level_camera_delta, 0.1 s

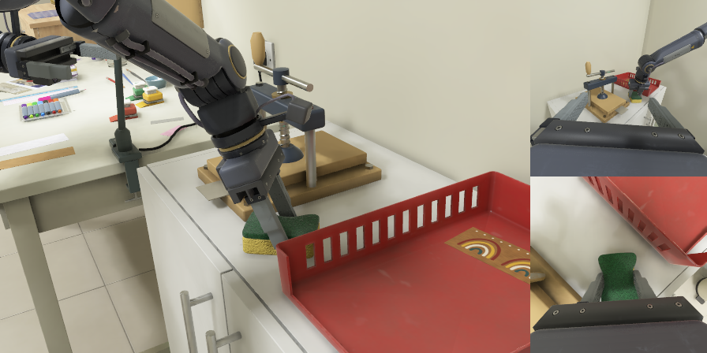R -1 369 632, 34 94 -8, -22 0 -97, 51. L -298 185 878, 92 7 -38, -38 1 -92, 110. Camera 396, -3 42 91, 100 7 0

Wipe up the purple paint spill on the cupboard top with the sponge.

R511502491500500500499 L500500500500500500500
